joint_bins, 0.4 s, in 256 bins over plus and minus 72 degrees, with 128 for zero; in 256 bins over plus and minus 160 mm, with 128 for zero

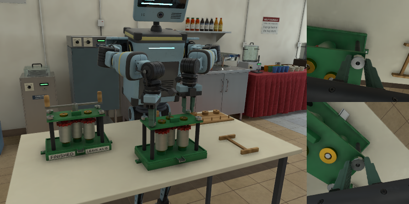R joints 100 27 -98 53 95 -84 -29, 609 -272 198, 0 0 -100, 81 -58 0, 28. L joints 101 -5 -100 55 -83 83 53, 520 -52 197, 0 0 -100, 10 99 0, 28. Torso joints 512. Base. Camera 1469 -644 540, -88 38 -27, 40 92 1

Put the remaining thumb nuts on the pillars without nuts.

128 128 129 129 127 128 154 1 128 128 129 129 127 128 100 2 128 128 128 128
